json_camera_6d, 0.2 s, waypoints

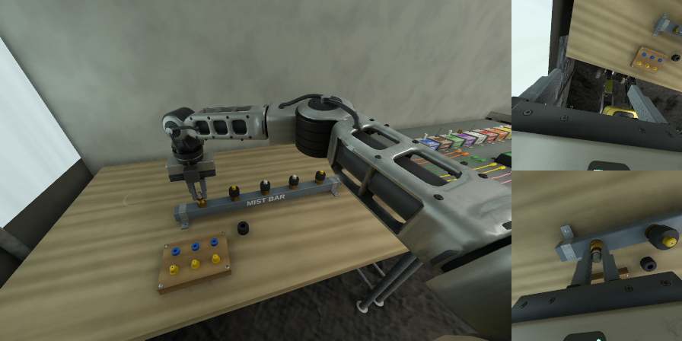R -162 70 493, 0 83 56, 97 -13 19, 17. L -398 -36 130, 0 82 57, 94 -20 29, 110. Base. Head -20 34. Camera 417, 0 -82 -57
{"right": {"position": [-0.162, 0.070, 0.493], "rotation": [-0.231, -0.549, 0.804, 0.973, -0.132, 0.189], "gripper": 0.017}, "left": {"position": [-0.398, -0.036, 0.130], "rotation": [-0.346, -0.532, 0.773, 0.938, -0.196, 0.285], "gripper": 0.110}, "base": [0.000, 0.000, 0.000], "head": [-0.352, 0.602]}

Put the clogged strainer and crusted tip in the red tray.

{"right": {"position": [-0.156, 0.037, 0.471], "rotation": [-0.232, -0.549, 0.803, 0.973, -0.131, 0.191], "gripper": 0.010}, "left": {"position": [-0.398, -0.036, 0.130], "rotation": [-0.346, -0.532, 0.773, 0.938, -0.196, 0.285], "gripper": 0.110}, "base": [0.000, 0.000, 0.000], "head": [-0.340, 0.601]}
